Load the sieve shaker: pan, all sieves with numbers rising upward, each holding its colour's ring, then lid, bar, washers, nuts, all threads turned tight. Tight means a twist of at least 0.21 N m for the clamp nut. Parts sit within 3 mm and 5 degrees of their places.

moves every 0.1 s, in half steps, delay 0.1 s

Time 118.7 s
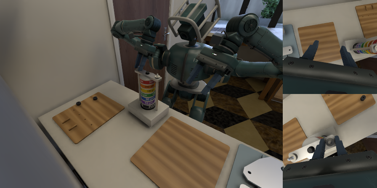C536 R490575407464590477447500585029e460540475 L540566343447582477460500592063e634559356

R498468499
R484460498501498498500
R465466497501494496500e496502516
R434486499504490495500
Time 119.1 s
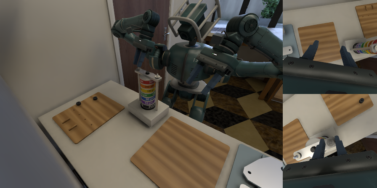C536 R487569407465591478446500584029e461539476 L540566343447582477460499592063e634559356

R413510504505486493509
R403534513507482492500
R405548524507482492500
R409552532507484492500
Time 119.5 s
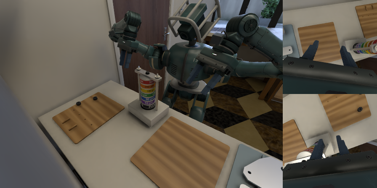C536 R469572408473594478437500577038e454547483 L540566343447582477460500592063e634559356

R410554534507484492500
R408554534507482492500
R409552532509482493500e488546543
R411552533509484493500e493538536
